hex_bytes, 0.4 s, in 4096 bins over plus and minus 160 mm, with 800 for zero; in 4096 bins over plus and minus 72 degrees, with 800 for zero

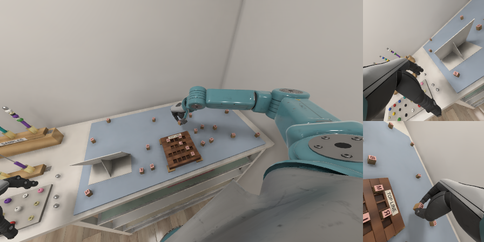R -10 460 461, 10 99 10, -74 1 67, 6, tips 15 31 124, 16 59 125, 7 45 63. L -421 391 73, 0 100 0, 40 0 -92, 96, tips 15 12 123, 21 -106 124, 4 -106 125. Base. Head -35 45. Camera 551, 0 71 71, 100 0 0

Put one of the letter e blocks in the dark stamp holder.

AB56717FF8577F3A43FFF800800800800800800800800800800800800800800800000800800800800800800800800800800800800800800
